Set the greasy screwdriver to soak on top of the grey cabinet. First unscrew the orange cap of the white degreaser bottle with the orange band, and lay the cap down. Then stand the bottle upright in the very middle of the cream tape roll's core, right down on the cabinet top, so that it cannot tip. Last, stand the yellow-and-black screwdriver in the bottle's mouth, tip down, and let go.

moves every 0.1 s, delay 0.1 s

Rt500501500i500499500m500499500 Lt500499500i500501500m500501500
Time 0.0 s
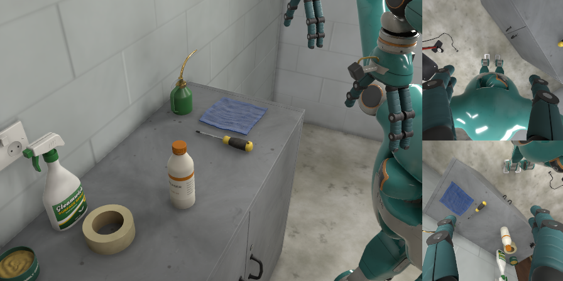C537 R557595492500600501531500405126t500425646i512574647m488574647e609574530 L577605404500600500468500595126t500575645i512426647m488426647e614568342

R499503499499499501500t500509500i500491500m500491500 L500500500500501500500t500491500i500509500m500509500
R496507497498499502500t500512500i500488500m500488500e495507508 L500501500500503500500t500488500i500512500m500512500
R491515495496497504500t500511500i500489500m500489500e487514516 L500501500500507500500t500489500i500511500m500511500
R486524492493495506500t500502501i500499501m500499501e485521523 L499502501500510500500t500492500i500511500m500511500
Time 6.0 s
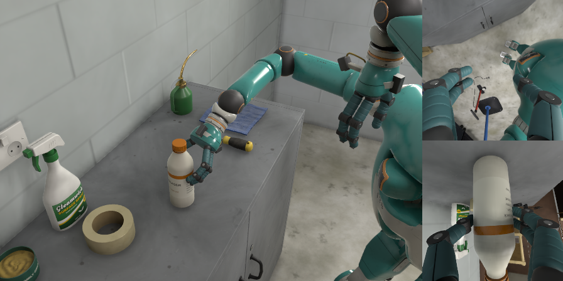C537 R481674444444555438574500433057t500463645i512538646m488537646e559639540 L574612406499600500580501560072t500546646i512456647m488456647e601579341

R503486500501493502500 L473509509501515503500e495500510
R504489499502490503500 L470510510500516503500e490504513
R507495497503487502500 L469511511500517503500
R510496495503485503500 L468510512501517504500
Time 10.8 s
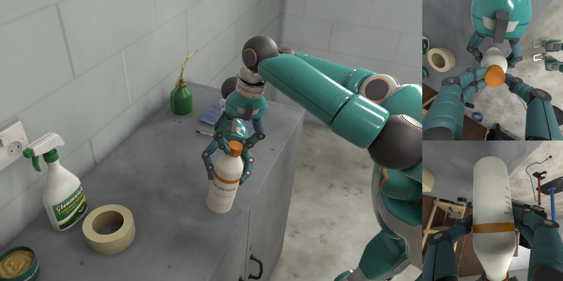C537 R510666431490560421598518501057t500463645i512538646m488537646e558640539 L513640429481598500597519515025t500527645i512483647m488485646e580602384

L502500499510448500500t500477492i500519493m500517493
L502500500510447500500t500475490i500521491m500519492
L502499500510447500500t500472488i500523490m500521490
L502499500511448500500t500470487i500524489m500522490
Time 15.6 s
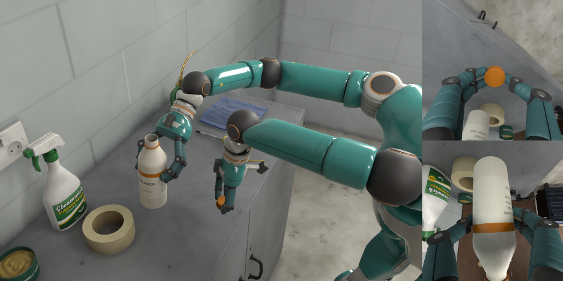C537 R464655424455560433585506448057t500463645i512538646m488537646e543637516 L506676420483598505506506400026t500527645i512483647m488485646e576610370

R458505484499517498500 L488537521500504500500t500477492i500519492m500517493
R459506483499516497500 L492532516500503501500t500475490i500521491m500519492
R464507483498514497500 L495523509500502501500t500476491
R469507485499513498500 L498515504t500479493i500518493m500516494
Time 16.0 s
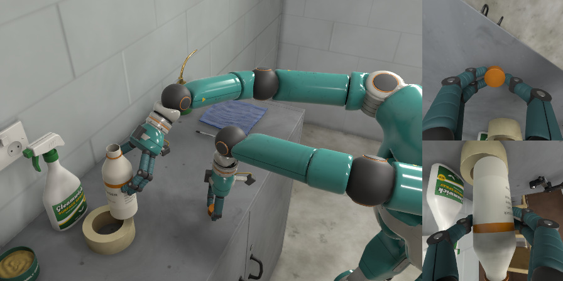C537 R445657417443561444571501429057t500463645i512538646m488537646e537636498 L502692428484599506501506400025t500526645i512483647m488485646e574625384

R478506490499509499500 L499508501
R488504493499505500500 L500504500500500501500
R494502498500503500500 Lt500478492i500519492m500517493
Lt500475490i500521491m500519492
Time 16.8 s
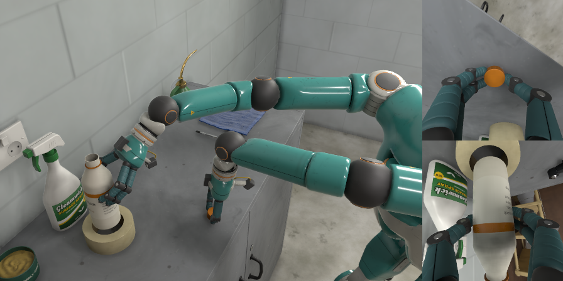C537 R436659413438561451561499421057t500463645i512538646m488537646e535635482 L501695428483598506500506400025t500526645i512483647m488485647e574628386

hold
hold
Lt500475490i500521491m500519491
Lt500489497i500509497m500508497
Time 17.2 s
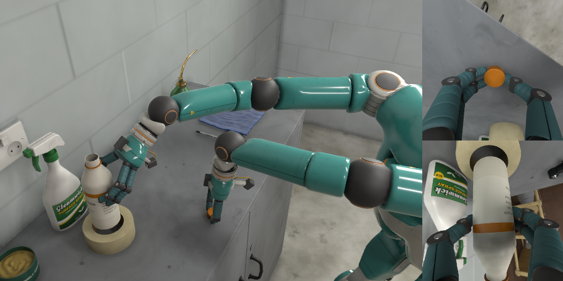C537 R436659413438561451561499421057t500463645i512538646m488537646e535635482 L501695428483598506500506400025t500526645i512483647m488485647e574628386

Lt500501500i500499500m500499500
Lt500502500i500498500m500498500
Lt500503500i500497500m500498500
Lt500504500i500497500m500497500
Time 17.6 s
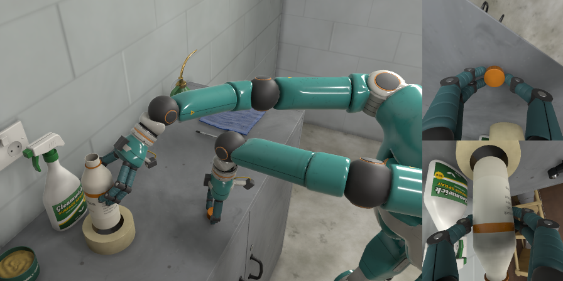C537 R436659413438561451561499421057t500463645i512538646m488537646e535635482 L501695428483598506500506400030t500528645i512481647m488482647e574628386

Lt500511500i500485499m500484499
Lt500519500i500482499m500479499
Lt500520500m500483500
Lt500517500i500492500
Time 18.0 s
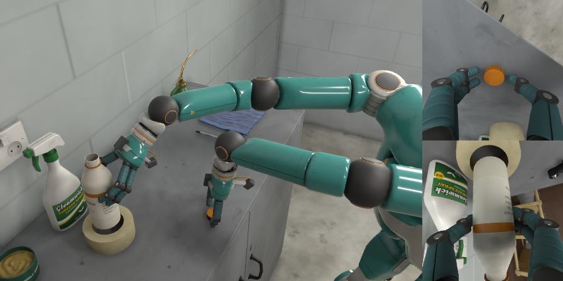C537 R436659413438561451561499421057t500463645i512538646m488537646e535635482 L501694428483598506500506400057t500540645i512466647m488467646e574628386

Lt500511500m500497500
hold
Lt500502500
Lt500499500
Lt500498500
R500500500 L500498500t500496500
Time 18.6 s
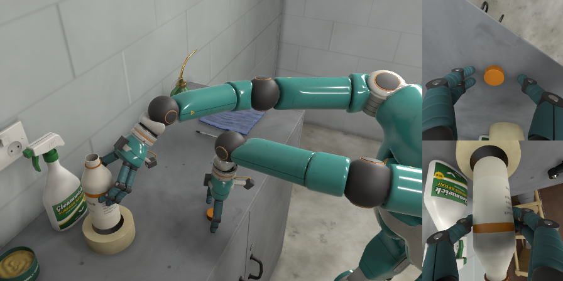C537 R436659413438561451561499421057t500463645i512538646m488537646e535635482 L501695428483598506500506400074t500553645i512462647m488461647e574628386

R500501501501500500500 L500494501t500495501
R501503501 L504487499t500494501
R501505500501500500500 L510481496t500493500
R501509500501500500500 L519479492t500492500
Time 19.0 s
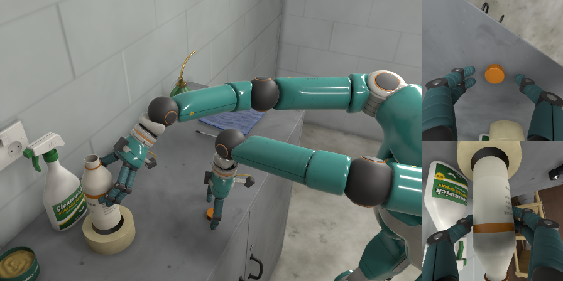C537 R436660413438561451561500421057t500463645i512538646m488537646e535636482 L502692428483598506500506400069t500548646i512462647m488461647e574625384

R501512500 L529480489
R500515501 L537481486
R500516501 L543482484
R501516500 L546483483
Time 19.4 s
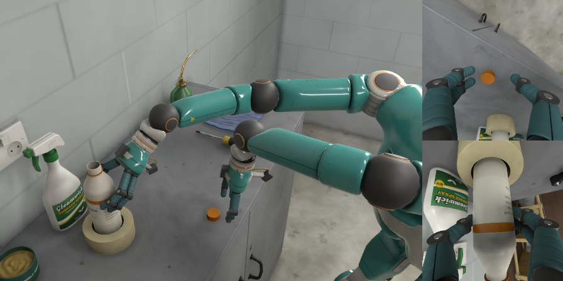C537 R436666413438562452561500421057t500463645i512538646m488537646e535638482 L513683424482598506500506400062t500540646i512462647m488461647e576611369

R501515500 L547484483
R501512500 L547484483
R500509501 L546484482
R500506501 L542486483
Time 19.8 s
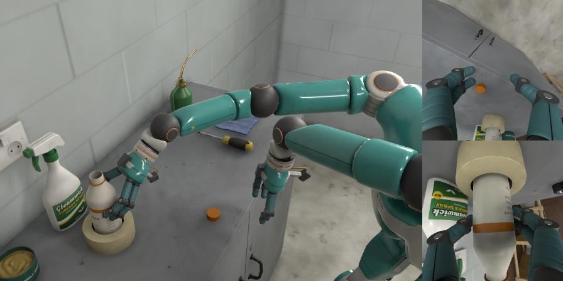C537 R436673413438562452562500421057t500463645i512538646m488537646e535642483 L533676416482598507500507400061t500540646i512462647m488461647e583597353

R501502500 L537487486
R501501500 L528490490
L518494494
L509498497
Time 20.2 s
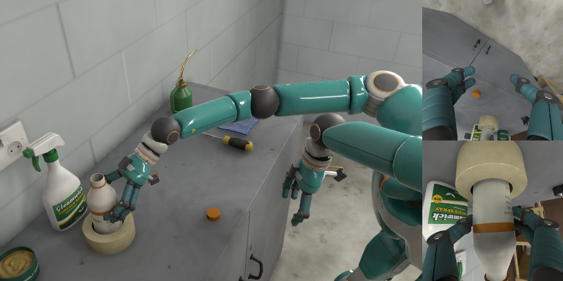C537 R436674413438562452562500421057t500463645i512538646m488537646e535643483 L549670410483598507500507400061t500540646i512462647m488461647e591589343

hold
L500500500
hold
R500499500
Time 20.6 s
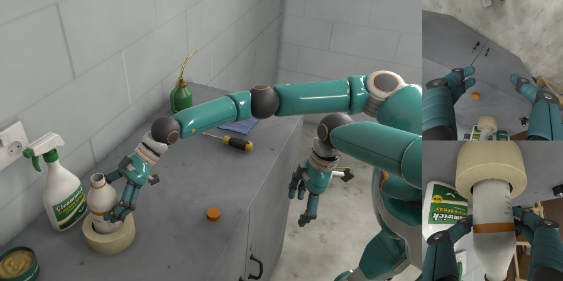C537 R437674413438562452562500421057t500463645i512538646m488537646e535643483 L552669409483598507500507400061t500540646i512462647m488461647e593588341

hold
hold
hold
hold
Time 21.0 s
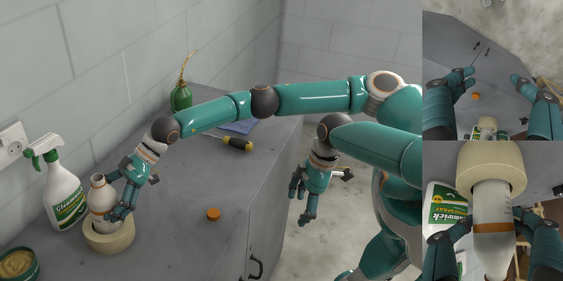C537 R437674413438562452562500421057t500463645i512538646m488537646e535643483 L552669409483598507500507400061t500540646i512462647m488461647e592589341

hold
hold
hold
hold
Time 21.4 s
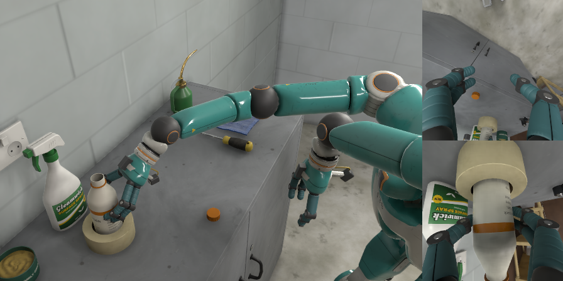C537 R436674413438562452562500421057t500463645i512538646m488537646e535643483 L552669409483598507500507400061t500540646i512462647m488461647e592589342

R500500500t500519496i500483497m500486498
Rt500503500i500497500m500498500
Rt500499500i500501500m500501500
Rt500498500i500502500m500502500
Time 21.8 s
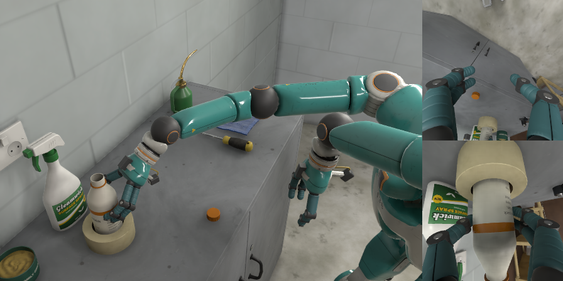C537 R436674413438562452562500421059t500462645i512538646m488538646e535643483 L552669409483598507500507400061t500540646i512462647m488461647e592589342

Rt500497500i500503500m500503500
Rt500494500i500505500m500505500
Rt500488500i500512500m500512500
Rt500490500i500509500m500509500
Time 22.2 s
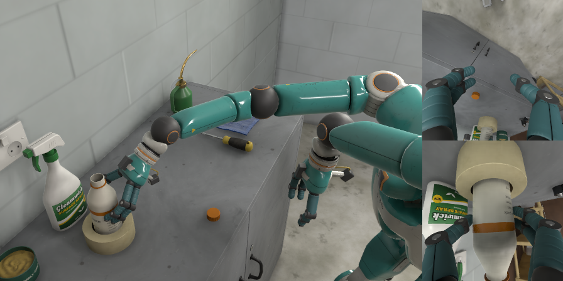C537 R436674413438562452562500421067t500458645i512542646m488542646e535643483 L552669409483598507500507400061t500540646i512462647m488461647e592589342

Rt500494500
Ri500501500
hold
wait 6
R501500501
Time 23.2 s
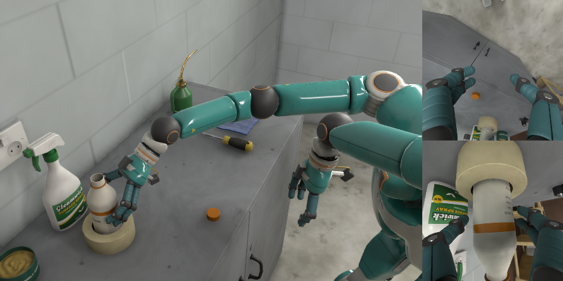C537 R436674413438562452562500421084t500449645i512550647m488550646e535643483 L552669409483598507500507400061t500540646i512462647m488461647e592589342

R504499503
R510495508
R517491514
R524489521500501499500
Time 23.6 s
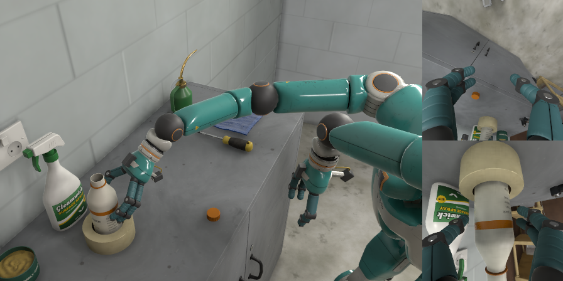C537 R440673416438562452561500421084t500449645i512550647m488550646e535642488 L552669409483598507500507400061t500540646i512462647m488461647e592589341

R527489525500502496500
R528492528499503492500
R528496530498505489500
R527500532498508486500
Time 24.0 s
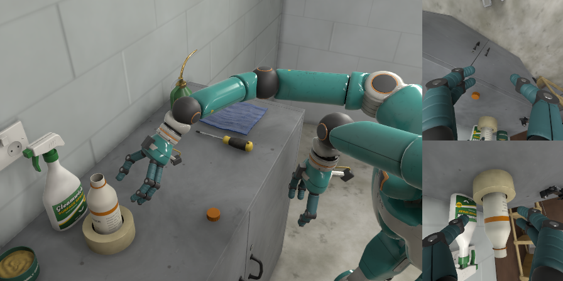C537 R452669427441566454558495418084t500449645i512550647m488550646e538640505 L552669409483598507500507400061t500540646i512462647m488461647e592589341

R526502533498509485500
R526503533499510484500
R526503534499510484500
R527503534499510485500
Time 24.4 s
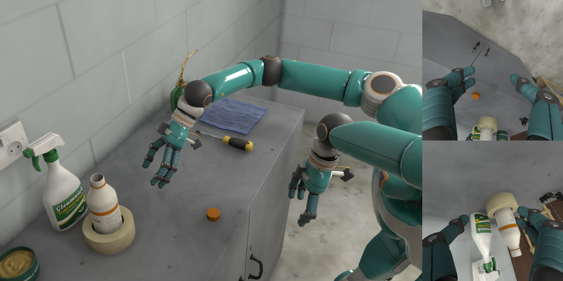C537 R464670442450577460542481411084t500449645i512550647m488550646e543636518 L552669409483598507500507400061t500540646i512462647m488461647e592589341

R527504534500511485500
R528504533501512485500
R528504533501512486500
R528504533501512486500e516487520
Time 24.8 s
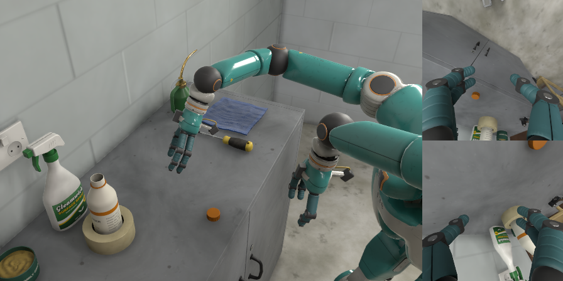C537 R476672457462587468520474406084t500449645i512550647m488550646e550632528 L552669409483598507500507400061t500540646i512462647m488461647e592589341

R529504533502512486500
R530504534502512487500
R530505534503513487500
R530505534503513487500
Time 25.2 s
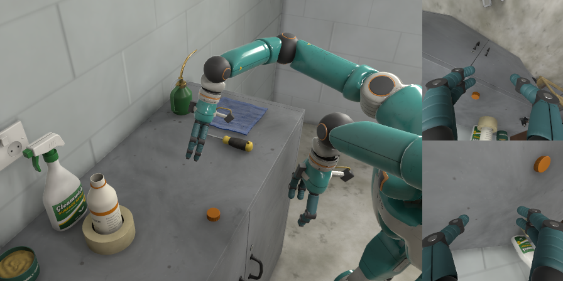C537 R489674473474594476497475403084t500449645i512550647m488550646e558627537 L552669409483598507500507400061t500540646i512462647m488461647e592589341

R530506533503513488500
R530506533504513488500
R531506534505513488500
R532506534505514489500
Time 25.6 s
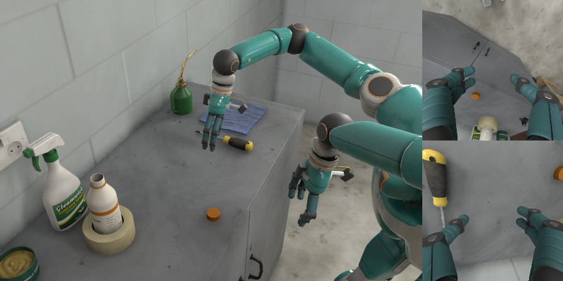C537 R503677488487598485473482405084t500449645i512550647m488550646e567622544 L552669409483598507500507400061t500540646i512462647m488461647e592589341

R531505532505514490500
R528505529505512490500
R522504523505509492500
R515503516503506495500
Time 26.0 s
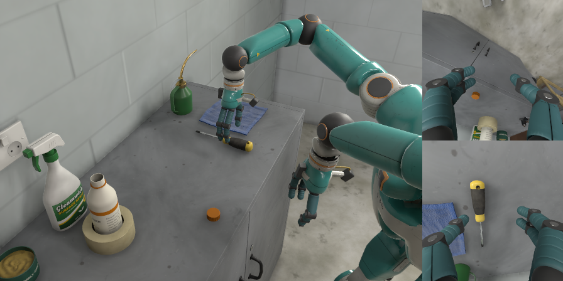C537 R517679501500600494453495412084t500449645i512550647m488550646e576617549 L552669409483598507500507400061t500540646i512462647m488461647e592589341

R509502509502504497500
hold
hold
R499500500
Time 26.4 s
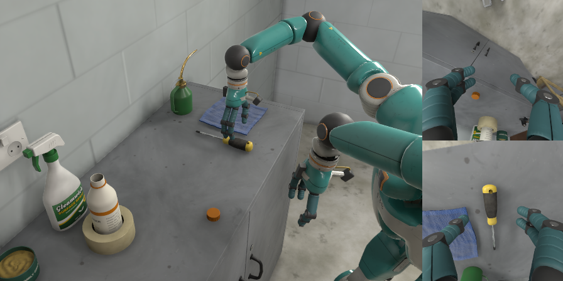C537 R520680505503600497449499414084t500449645i512550647m488550646e579615551 L552669409483598507500507400061t500540646i512462647m488461647e592589341

hold
R500501500t500506500i500495500m500495500
R500503500
R500507501i500495500m500495500
R501512501i500495500m500495500
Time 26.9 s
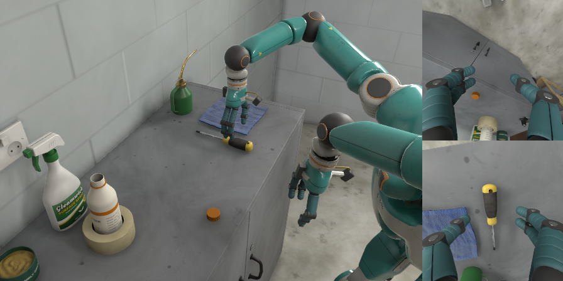C537 R520680505503600497449499414077t500453645i512547647m488547646e579615551 L552669409483598507500507400061t500540646i512462647m488461647e592589341

R502517501i500495500m500495500
R501521501t500501500i500495500m500495500
R501522502t500503500i500495500m500495500
R501519501t500505500i500495500m500495500
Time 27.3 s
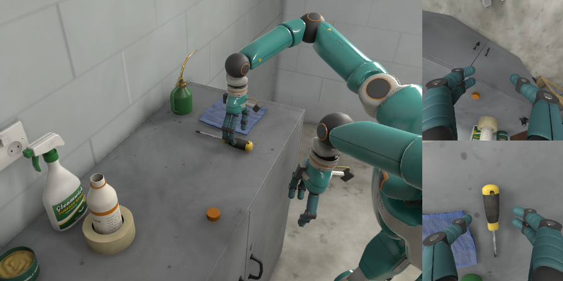C537 R521687506503600497449499414070t500454645i512542647m488542646e579616551 L552669409483598507500507400061t500540646i512462647m488461647e592589341

R501515500t500505500i500495500m500495500
R500511500t500505500i500495500m500495500
R500507500t500505500i500495500m500495500
Rt500505500i500495500m500495500
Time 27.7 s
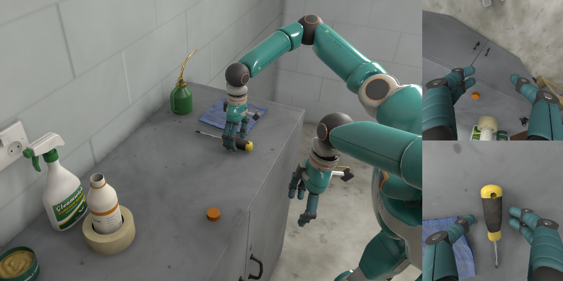C537 R521694506503600497449499414059t500460645i512536647m488536646e578618551 L552669409483598507500507400061t500540646i512462647m488461647e592589341

Rt500505500i500495500m500495500
Rt500505500i500495500m500495500
Rt500505500i500495500m500495500
Rt500505500i500495500m500495500
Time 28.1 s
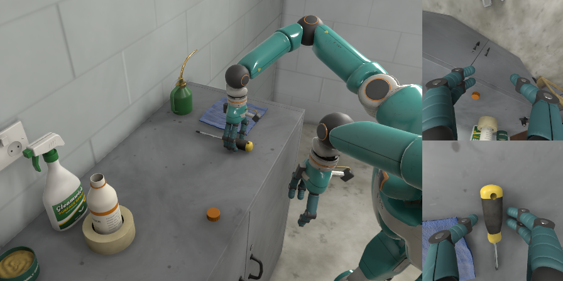C537 R521695506503600497449499414048t500466645i512531647m488531647e578618551 L552669409483598507500507400061t500540646i512462647m488461647e592589341

Rt500505500i500495500m500495500
Rt500505500i500495500m500495500
Rt500505500i500495500m500495500
Rt500505500i500495500m500495500
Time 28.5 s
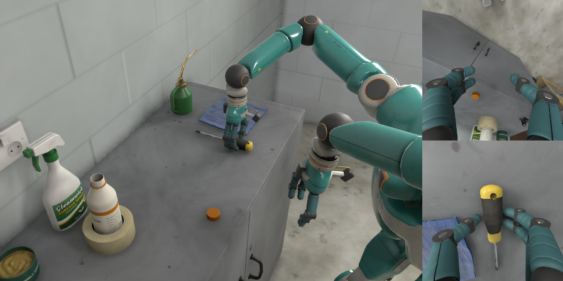C537 R521695506503600497449499414036t500472645i512525647m488525647e578618551 L552669409483598507500507400061t500540646i512462647m488461647e592589341

Rt500505500i500495500m500495500
Rt500502500i500495500m500495500
Rt500504499i500497499m500498499
Rt500515494i500489496m500490496
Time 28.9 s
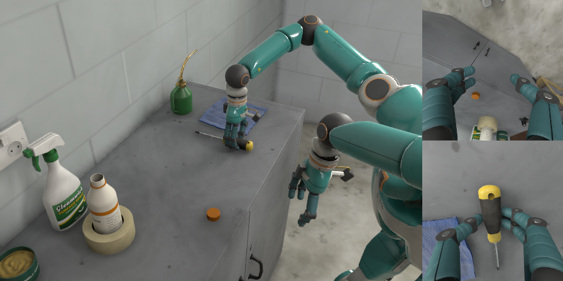C537 R521695506503600497449499414029t500475646i512521647m488521647e578618551 L552669409483598507500507400061t500540646i512462647m488461647e592589341

Rt500526489i500481493m500482493
Rt500530486i500478491m500479491
Ri500478491m500478492
Rm500478491
Rt500528487i500477491
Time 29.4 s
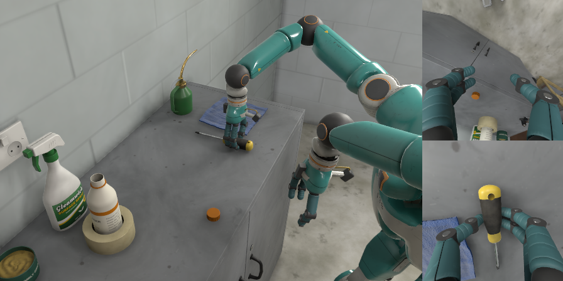C537 R521695506503600497449499414025t500478645i512520646m488519646e578618551 L552669409483598507500507400061t500540646i512462647m488461647e592589341

R500498500
R500495500
R499489500500499500500
R498481498500497501500
R496476494501495503500
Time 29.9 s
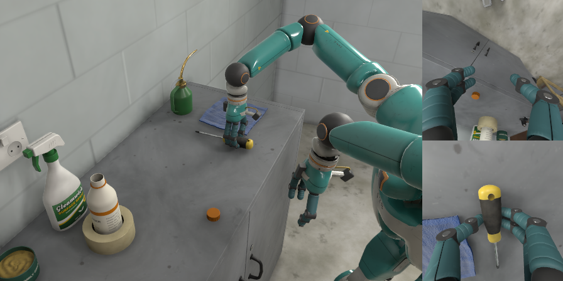C537 R521693506504600496449499414025t500478645i512520646m488519646e578617551 L552669409483598507500507400061t500540646i512462647m488461647e592589341

R493473489501491505500
R490473484502488506500
R489474481503485507500
R488475480503484507500
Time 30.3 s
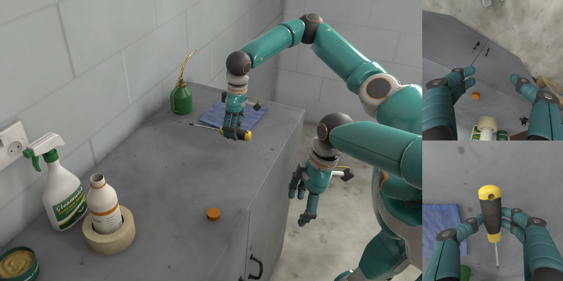C537 R518681501497600498461497408025t500478645i512520646m488519646e577617550 L552669409483598507500507400061t500540646i512462647m488461647e592589341

R488476480504484508500e487501492
R488477480504483508500
R488477479505483507500
R487478480505484507500
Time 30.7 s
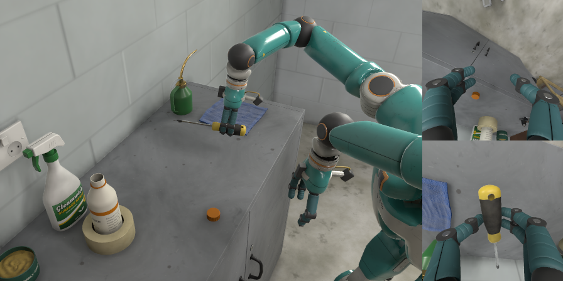C537 R512671492486599502486500401025t500478645i512520646m488519646e571618547 L552669409483598507500507400061t500540646i512462647m488461647e592589342

R487478481505484507500
R488478481506484507500
R488479481507484507500
R487480481507484507500
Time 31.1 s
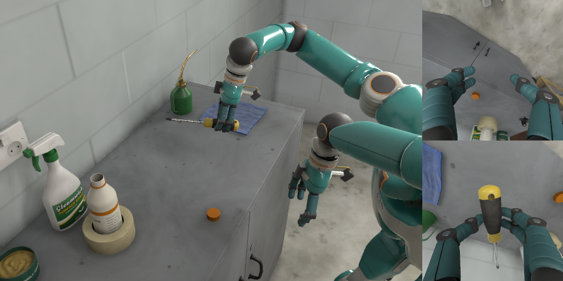C537 R506661484475597505510508401025t500478645i512520646m488519646e563619541 L552669409483598507500507400061t500540646i512462647m488461647e592589341

R487480481507484507500
R487480481508485507500
R487481482509485507500
R487482482509485506500
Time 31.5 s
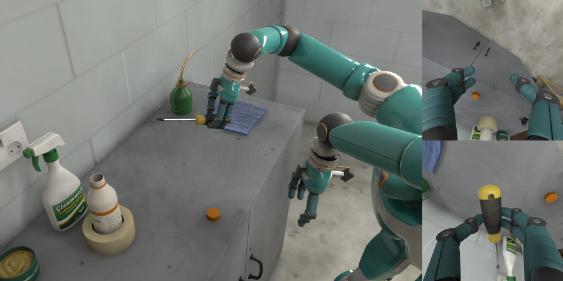C537 R500652476464593509532521408025t500478645i512520646m488519646e556620533 L552669409483598507500507400061t500540646i512462647m488461647e592589341

R487482482509485506500
R487482482509485506500
R487483482510486506500
R487483483511486506500
